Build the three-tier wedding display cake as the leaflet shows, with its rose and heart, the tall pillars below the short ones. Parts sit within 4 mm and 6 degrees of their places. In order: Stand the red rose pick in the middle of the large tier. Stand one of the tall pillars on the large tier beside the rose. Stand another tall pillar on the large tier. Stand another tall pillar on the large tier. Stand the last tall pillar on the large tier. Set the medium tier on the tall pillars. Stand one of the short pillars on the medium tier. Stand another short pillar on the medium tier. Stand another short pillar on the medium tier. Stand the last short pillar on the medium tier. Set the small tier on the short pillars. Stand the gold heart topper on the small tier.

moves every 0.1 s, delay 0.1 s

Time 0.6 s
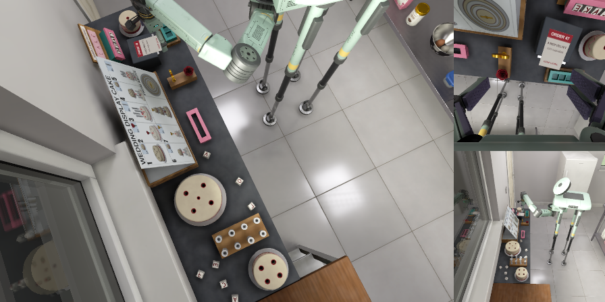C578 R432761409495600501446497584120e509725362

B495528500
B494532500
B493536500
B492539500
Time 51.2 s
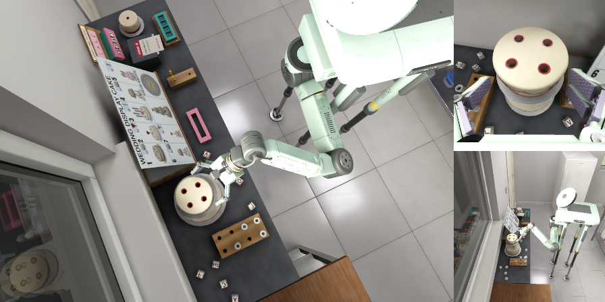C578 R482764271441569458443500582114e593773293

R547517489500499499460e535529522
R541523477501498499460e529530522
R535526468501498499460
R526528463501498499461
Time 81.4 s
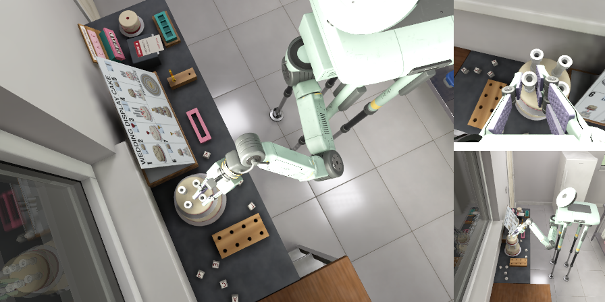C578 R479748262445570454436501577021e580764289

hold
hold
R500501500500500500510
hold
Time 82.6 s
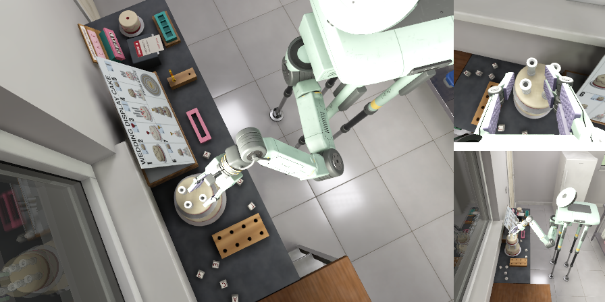C578 R478736265444570455438500578054e578758289

R481488548500503500540e493472503
R479502553500503500535e490484501
R479508553500504501500e484491500
R479514554500504500500
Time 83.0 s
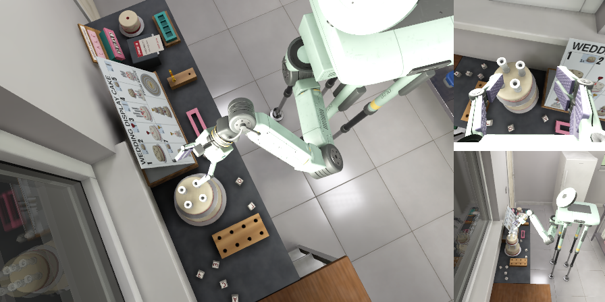C578 R470732285442570457441500581089e574746289

R479515553500504500500
R479514553500504500500
R479515553501504500500e478484503
R480516554501504500500e481477506
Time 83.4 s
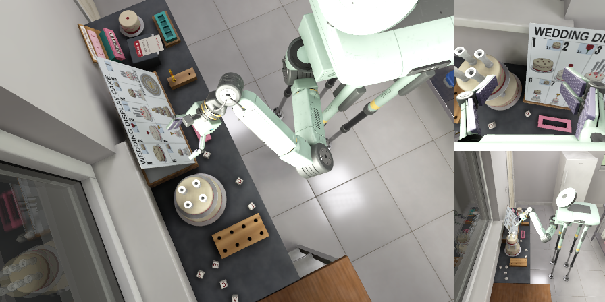C578 R462738307440569460445501584102e565743289

R481517552500503500500
R480518553500504500500
R479518552501504500500
R480518551501504501500
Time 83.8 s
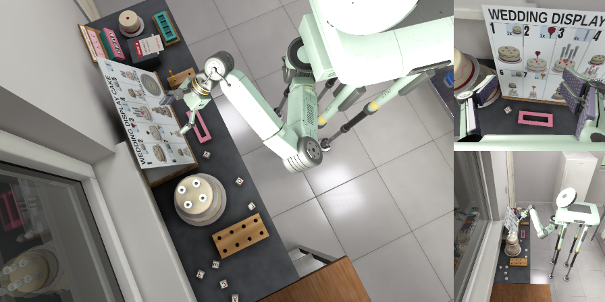C578 R453745329438569463449501586102e554735292

R481519551500504501500
R481520552500504500500e456493515
R480519552500504500500e451499517
R480520552501504500500e451500520
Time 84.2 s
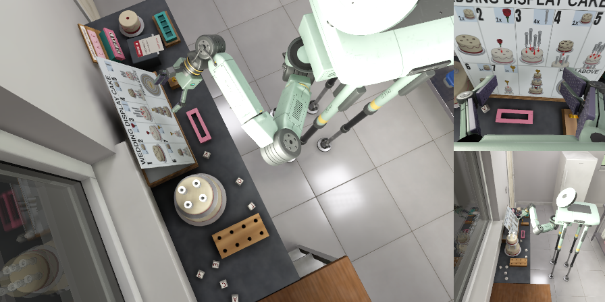C578 R445753350436569466453501588102e537730297

R480520552501504500500e453497524
R480520552500504500500e456495527
R480520552500504501500e457497530
R481520551500504501500
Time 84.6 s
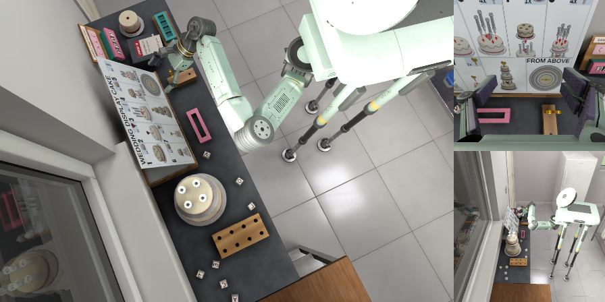C578 R437761371435569469458501591102e518729307

R481520552
R480520552500503500500
R480520552501504500500
R480520551501504500500
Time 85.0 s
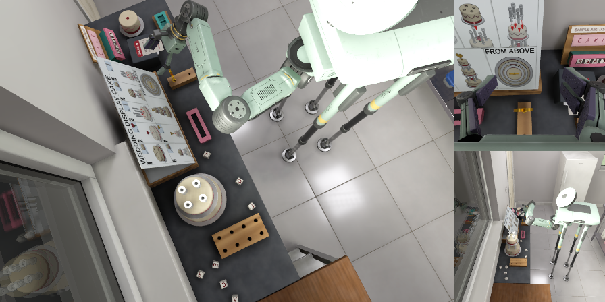C578 R429769393433569471461501592102e500729322

R481520551501504500500
R480520551500504501500
R480520552500503501500
R480520551500503500500
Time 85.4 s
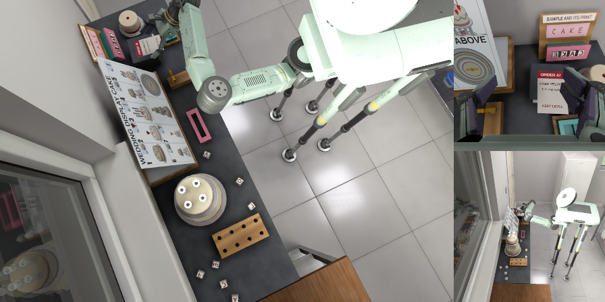C578 R421778414432568475466500594102e487732339

R480520551501503500500
R480520551501503500500
R480520552500503501500
R480520551500503501500
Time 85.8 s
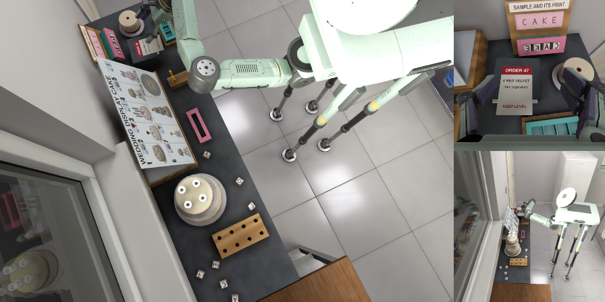C578 R413786435431569477469500595102e478738359

R480520550501503500500
R482519546501503500500
R485515538
R491509522
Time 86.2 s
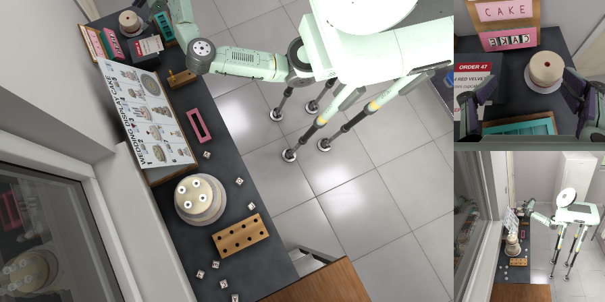C578 R405794455430569479472500596102e475744380

R496503507
hold
hold
hold
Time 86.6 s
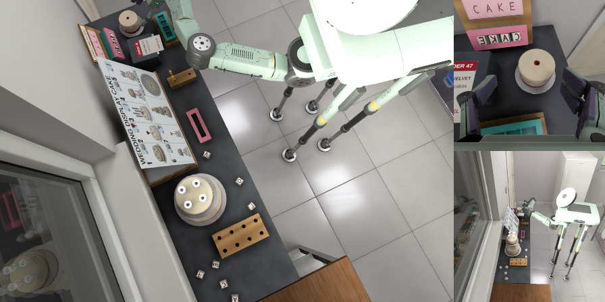C578 R404795459430568480472500596102e475747385

hold
R492505500500506500500
R484509500500512500500
R481512498500516500500
R483510499500517500500
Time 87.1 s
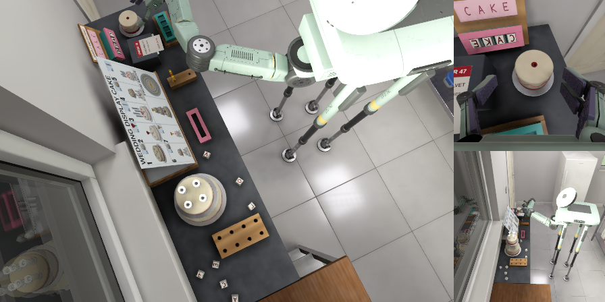C578 R400797459428568486480500598102e474748383

R483510499500517500500
R484511500500517500500
R484514500500516500500
R486517500501514500500
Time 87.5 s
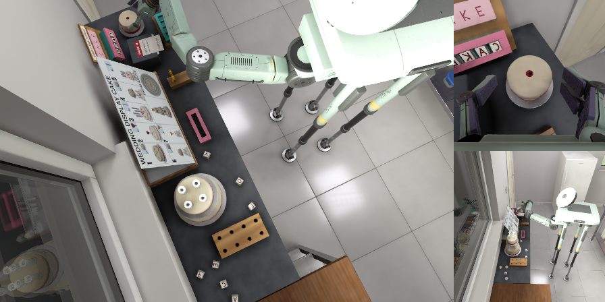C578 R393802459427569503504500600102e474751374

R489518500501509500500
R494518501
R497511501
hold
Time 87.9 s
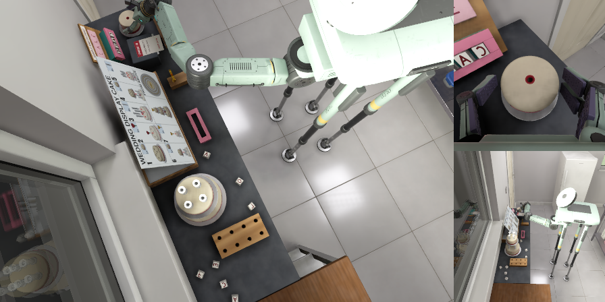C578 R389809459428569513518500598102e473755371

hold
R501500500500500500468
hold
R500500500
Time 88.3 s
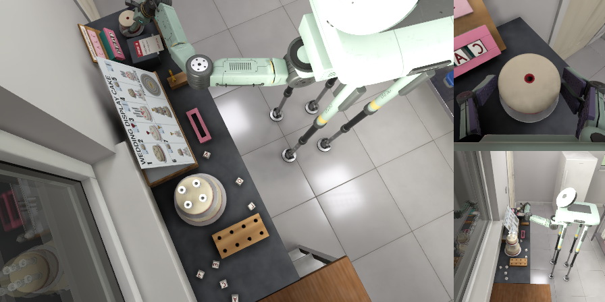C578 R389810459428569513518500598101e473756371

hold
hold
hold
hold
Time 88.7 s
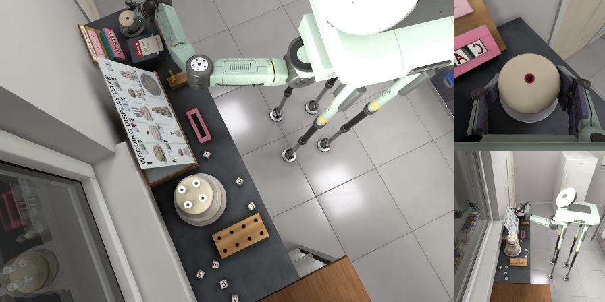C578 R389810459428569513518500598081e473756371

hold
hold
hold
R500484500
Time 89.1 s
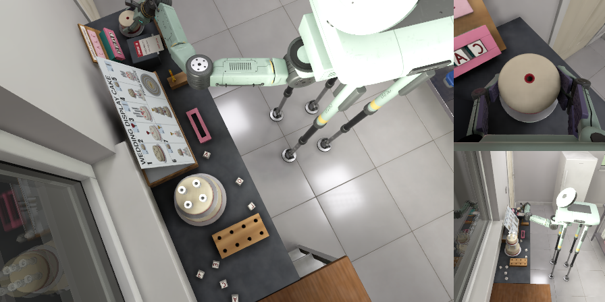C578 R389810459428569513518500598080e473756371

R500467499500499500500
R502452495500497500500
R505448488500495500500
R509449479500494500500
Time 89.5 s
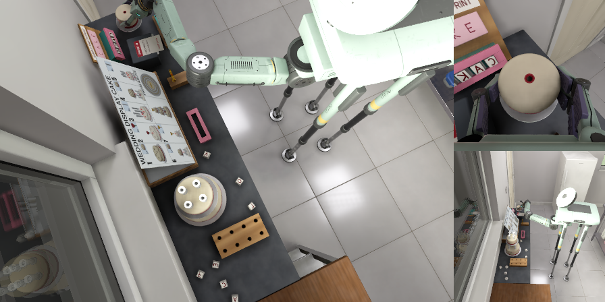C578 R389796458428568512515500599080e474751370

R512453470500493500500
R516460462500493500500
R518465457500492500500e514473468
R519471454499492499500
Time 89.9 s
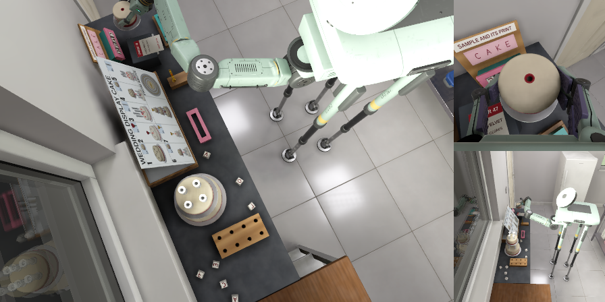C578 R395778444427568505506499600080e477739361

R520473453499492499500
R520474451500492500500e514495463
R520476451500492500500e514500464
R519478450500491499500
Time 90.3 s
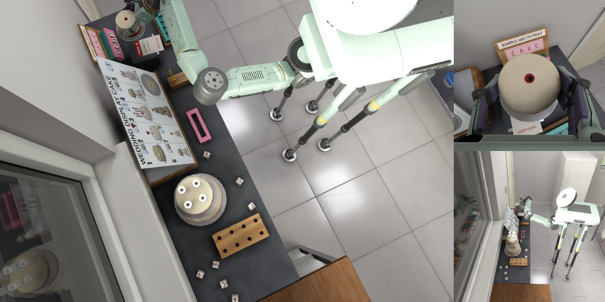C578 R403766425427568497496499600080e484732347

R520477449499491499500e518497468
R521476449500491500500e517504468
R520479450500491500500e519502469
R520478449500490500500
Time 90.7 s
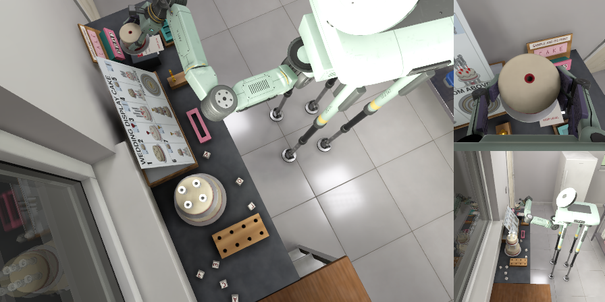C578 R412757405428568489484499599080e491732333

R521478449499490499500
R521479448500490499500
R520480449500491500500
R520481448500491500500
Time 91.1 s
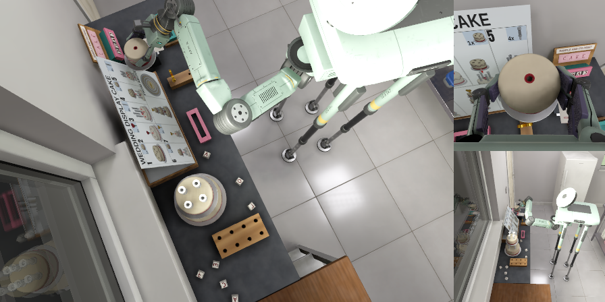C578 R420748384430569479471499596080e502729321

R521480448500490500500
R521481448500490500500
R520481449499491500500
R520482448499491499500
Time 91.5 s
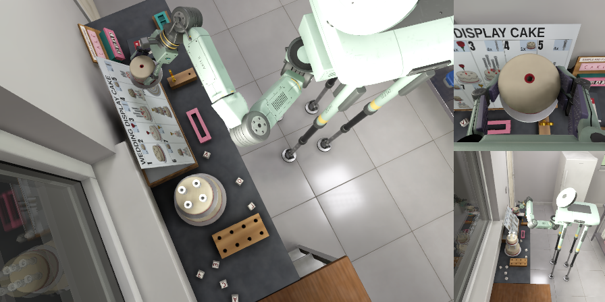C578 R429740363433568471459499591080e514727310

R521482449500490499500e534494483
R521482449500490500500
R521482448500490500500
R521483448500491500500
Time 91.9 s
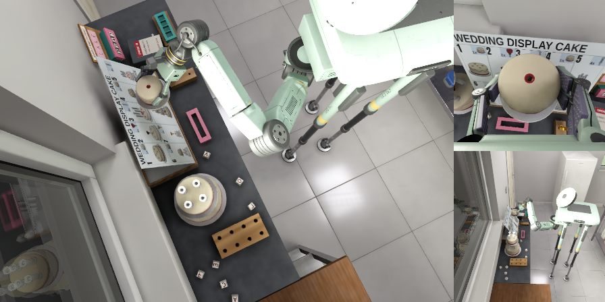C578 R437732342438568462447499585080e528726303

R521484449500491500500
R521484449499490500500
R521484449499490500500
R522485448500491500500
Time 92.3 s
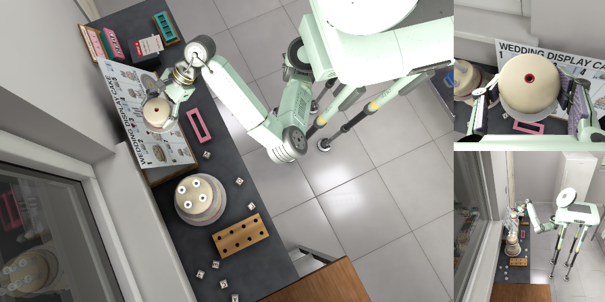C578 R447725318444568453435500576080e544726297

R522486447500491500500
R522486447500491500500e523504494
R522487447499491500500
R521488448500491500500
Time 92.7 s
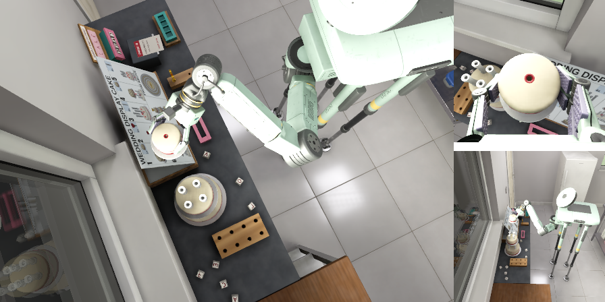C578 R455720299449569448428499569080e552727295

R522490447500491500500
R522493448499491500500
R521500449499491500500
R519515455499491500500
